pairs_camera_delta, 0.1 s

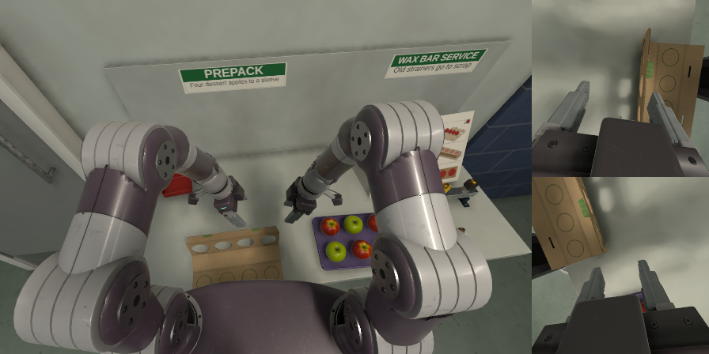R 74 108 753, -33 57 75, 1 -79 61, 48. L -77 104 753, 34 56 76, 0 80 -60, 82. Base. Head 0 53. Camera 859, 0 -60 -80

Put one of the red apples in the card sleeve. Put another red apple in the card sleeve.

R: position x=+1 y=+0 z=-1 rotation rx=+0.0 ry=-0.2 rz=+0.1 | L: position x=+1 y=+0 z=-1 rotation rx=+0.0 ry=-0.1 rz=+0.1 | base forward=-6 left=-22 turn_left=+0.5 | head pan=+0.0 tilt=-0.2
